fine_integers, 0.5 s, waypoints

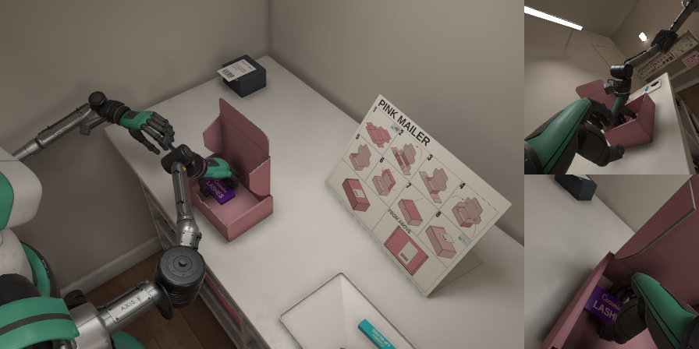R 606 126 818, 0 -1 -100, 100 5 0, 57, tips 15 11 125, 21 83 126, 4 82 125, -13 83 122, -27 85 109. L 523 276 907, 29 -63 -72, -31 65 -69, 41, tips 15 -19 125, 21 -75 126, 4 -75 125, -12 -76 122, -28 -78 109. Base. Camera 227 -647 1820, 38 55 -75, 81 -59 -2
60595,12614,81849,21611,22721,-107,5666,1524,1080,12453,2140,8251,12552,437,8239,12524,-1257,8317,12179,-2697,8453,10932,52292,27585,90730,-6089,27071,-10930,4147,1532,-1875,12465,2123,-7501,12552,364,-7544,12533,-1228,-7571,12170,-2751,-7814,10910,0,0,0

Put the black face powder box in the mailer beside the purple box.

60357,12582,83641,21589,22746,-112,5994,1522,928,12453,2140,8415,12551,437,8432,12526,-1257,8499,12178,-2692,8643,10931,52343,27547,90715,-6089,27072,-10928,4087,1542,-1854,12466,2119,-7479,12549,366,-7549,12530,-1225,-7528,12166,-2758,-7829,10909,10,-6,-1
